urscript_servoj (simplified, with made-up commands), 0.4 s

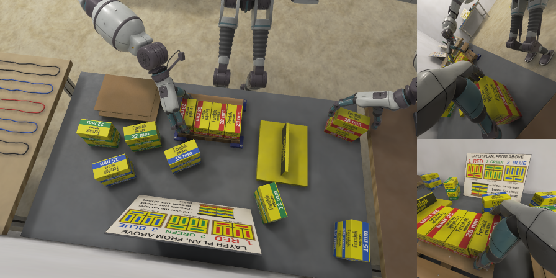R joints 116 85 -95 137 54 -39 79, 587 -240 89, 4 50 -86, 100 -6 1, 118, tips 21 -8 152, 30 134 151, 6 127 154. L joints 115 84 -82 112 125 -72 -93, 580 392 117, 24 -8 -97, 32 95 0, 119, tips 22 23 147, 30 -139 148, 6 -140 149. Torso joints 310. Camera 1075 -135 1037, -38 -2 -93, -6 100 1
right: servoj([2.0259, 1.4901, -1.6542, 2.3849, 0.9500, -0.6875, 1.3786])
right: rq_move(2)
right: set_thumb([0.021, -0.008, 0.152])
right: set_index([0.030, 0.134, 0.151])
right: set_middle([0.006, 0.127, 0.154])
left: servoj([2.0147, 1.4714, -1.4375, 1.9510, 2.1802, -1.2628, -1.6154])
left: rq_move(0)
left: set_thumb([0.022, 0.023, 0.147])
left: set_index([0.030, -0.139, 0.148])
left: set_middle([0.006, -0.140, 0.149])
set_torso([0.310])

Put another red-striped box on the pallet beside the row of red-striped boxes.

right: servoj([2.0934, 1.4806, -1.7423, 2.3822, 0.9172, -0.6755, 1.4066])
right: rq_move(34)
right: set_thumb([0.020, 0.007, 0.154])
right: set_index([0.029, 0.109, 0.157])
right: set_middle([0.006, 0.108, 0.155])
left: servoj([1.9930, 1.4720, -1.4466, 1.9487, 2.1778, -1.2369, -1.6391])
left: set_index([0.030, -0.140, 0.148])
left: set_middle([0.005, -0.140, 0.149])
